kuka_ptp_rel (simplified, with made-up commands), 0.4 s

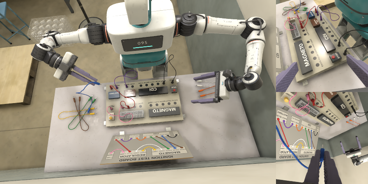R joints 135 112 -100 131 -45 74 -7, 316 -254 355, 40 77 -50, -71 60 36, 10. L joints 92 80 -89 104 -44 87 -83, 355 264 216, -20 -68 -70, -96 28 0, 125. Torso joints 336. Base. Camera 653 -1 1017, -37 -6 -93, 6 99 -9

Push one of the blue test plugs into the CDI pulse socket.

R: PTP_REL {A1 -9.46, A2 -21.23, A3 -10.60, A4 6.68, A5 -8.61, A6 -21.60, A7 -9.76}
R: GRIP(0.0)
L: GRIP(125.4)
